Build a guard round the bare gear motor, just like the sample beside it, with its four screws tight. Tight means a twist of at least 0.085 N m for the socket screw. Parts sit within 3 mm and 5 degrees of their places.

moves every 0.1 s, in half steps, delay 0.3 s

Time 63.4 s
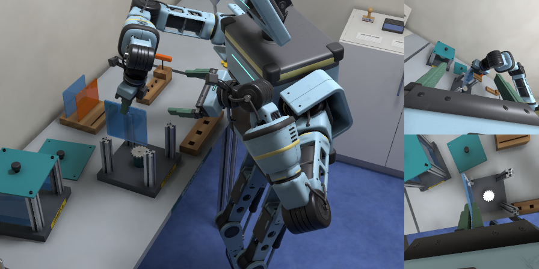C539 R444759598472595511537500593005e455711668 L488702545416529546533461586110e567746484

R500502500
R500504500
R500506500
R500508500
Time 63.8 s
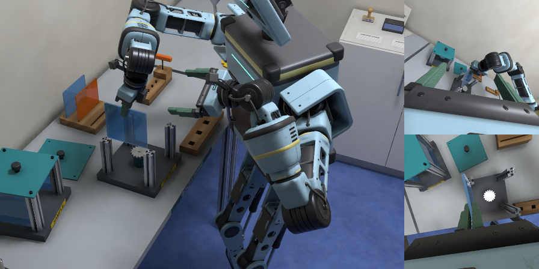C539 R444761598472595511537500593005e454712668 L488702545416529546533461586110e568746484

R500510500
R500510500
R500510500
R500510500
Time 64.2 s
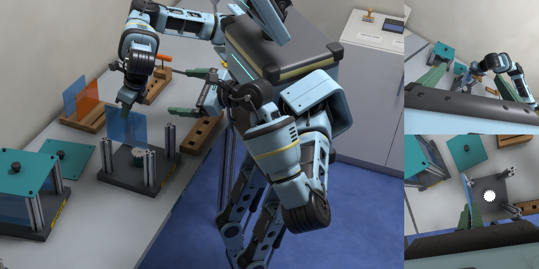C539 R444763598472595511536500593005e454713668 L488702545416529546533461586110e567746484

R500510500
R500510500
R500508500
hold
